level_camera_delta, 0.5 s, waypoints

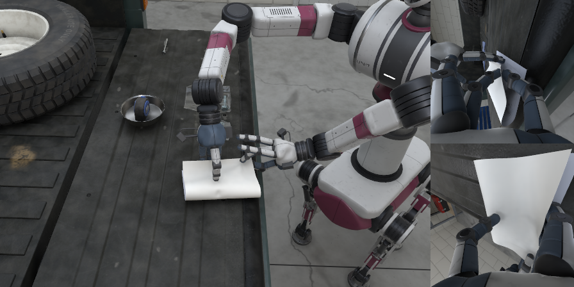R 14 826 767, 10 85 -51, -17 52 84, 75, tips 0 -13 143, 23 74 147, 0 80 144, -23 77 146. L 110 846 840, -96 28 1, 28 96 6, 0, tips 0 8 145, 23 -82 144, 0 -7 149, -23 -88 141. Camera 882, 1 68 73, 100 -2 0

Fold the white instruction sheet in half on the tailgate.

R500506500502500500502t500500500i500500500m500503499r500506497 L500500500500500500501t500488495i500499500m500522489r500498499
